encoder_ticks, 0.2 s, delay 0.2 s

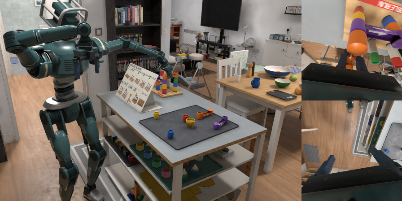R joints 130 39 -106 93 -59 98 -128, 443 -187 431, 0 0 -100, 0 100 0, 110. L joints 66 99 -87 73 75 -50 52, 311 779 164, 19 46 -87, -91 41 1, 24. Torso joints 474. Base. Camera 1402 -973 779, -55 75 -38, 80 60 1
3526,2493,838,3111,1374,3165,593,110,2797,3170,1054,2884,2902,1479,2635,24,474,0,0,2048

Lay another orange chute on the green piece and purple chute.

3525,2493,838,3111,1374,3165,593,110,2792,3165,1047,2878,2905,1490,2638,13,474,0,0,2048
